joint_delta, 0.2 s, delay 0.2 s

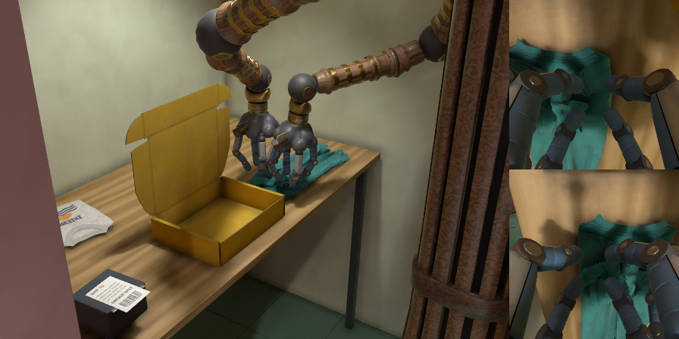R joints 54 47 -115 102 36 -76 99, 546 -123 72, 12 2 -99, 81 -58 9, 44, tips 0 -31 179, 32 0 179, 0 32 179, -32 0 179. L joints 0 63 -107 57 75 -62 -60, 666 -111 72, 0 0 -100, 57 82 0, 44, tips 0 32 179, 32 0 179, 0 -32 179, -32 0 179. Torso joints 595. Base. Camera -461 1039 829, 64 -64 -43, -71 -70 -1

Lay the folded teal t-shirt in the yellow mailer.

R484486506463506515483501t500500500i500500500m500500500r500500500 L489480506462498514482500t500501500i501500500m500499500r500500500 B500500500
